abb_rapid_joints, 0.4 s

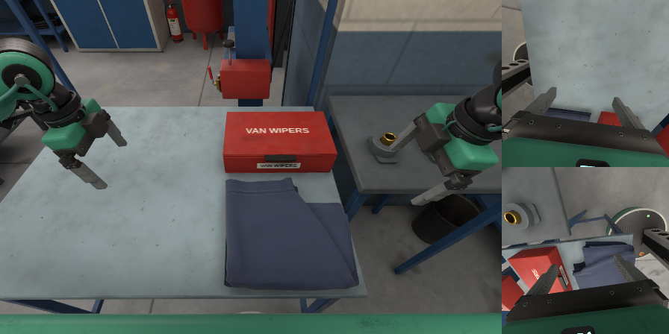R joints 117 77 -102 136 -78 85 -32, 407 -300 232, 14 14 -98, -99 -1 -14, 110. L joints 70 67 -56 124 -84 99 -34, 461 302 200, 1 -15 -99, 100 0 1, 110. Torso joints 609. Base. Head 0 50. Camera 131 0 575, 64 0 -77, 0 -100 0
T_ROB_R: MoveAbsJ [117.2,76.8,-102.0,135.9,-78.1,84.7,-31.7], vmax, fine, tool0;
T_ROB_R: g_MoveTo 109.6;
T_ROB_L: MoveAbsJ [69.9,66.9,-56.5,123.8,-83.6,99.2,-33.9], vmax, fine, tool0;
T_ROB_L: g_MoveTo 109.8;
Set_torso [608.8];
Set_base [0.0,0.0,0.0];
Set_head [-0.1,50.0];

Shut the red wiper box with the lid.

Stop;
